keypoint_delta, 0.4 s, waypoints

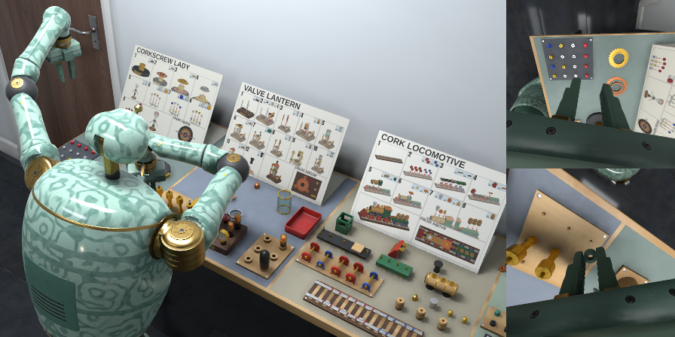R -304 1231 1464, 0 100 0, -98 0 -20, 16. L -621 1015 1844, -1 100 -1, 75 1 66, 28. Base. Camera 1299, 1 60 80, 100 -2 0

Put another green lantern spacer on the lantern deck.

R522404487483501499516501501 L500500500
